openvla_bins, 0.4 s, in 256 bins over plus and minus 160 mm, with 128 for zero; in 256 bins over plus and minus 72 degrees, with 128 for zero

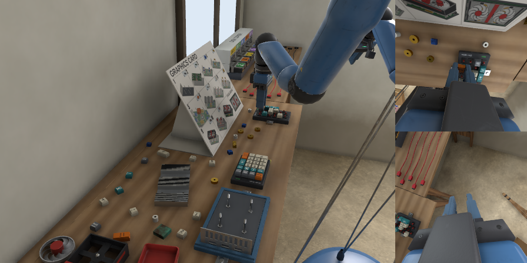R 599 -285 1339, -10 47 88, 98 -9 16, 28. L 238 -106 1262, 0 89 46, 41 -42 81, 17. Base. Camera 564, 0 -88 -47

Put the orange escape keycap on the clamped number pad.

128 128 128 128 128 128 75 129 132 138 128 122 125 33 128 128 128
